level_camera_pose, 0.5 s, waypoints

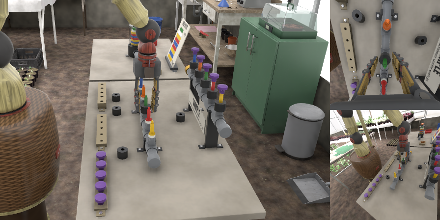R -47 593 1178, -1 100 0, 97 1 24, 46. Camera 697, 2 46 89, 100 -4 0
R488648544499600500597501524046

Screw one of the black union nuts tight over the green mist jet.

R488648545499600500522501598046
